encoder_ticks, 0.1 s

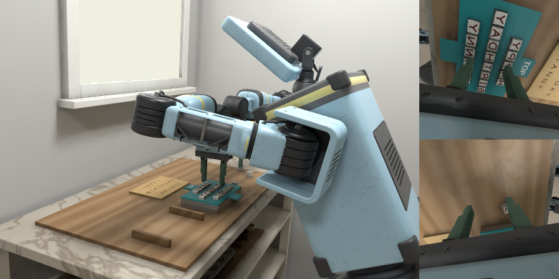R joints 123 43 -89 124 94 -92 -14, 409 -159 92, 0 0 -100, -100 -8 0, 57. L joints 129 21 -96 118 97 -83 11, 380 35 83, -1 0 -100, 100 8 -1, 52. Torso joints 380. Base. Camera -176 1075 471, 47 -85 -21, -87 -49 5
3445,2537,1038,3459,3121,1003,1894,57,3515,2286,954,3393,3157,1102,2175,52,380,0,0,2048

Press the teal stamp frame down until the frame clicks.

3445,2535,1038,3459,3120,1003,1895,57,3543,2342,984,3423,3196,1073,2150,66,380,0,0,2048
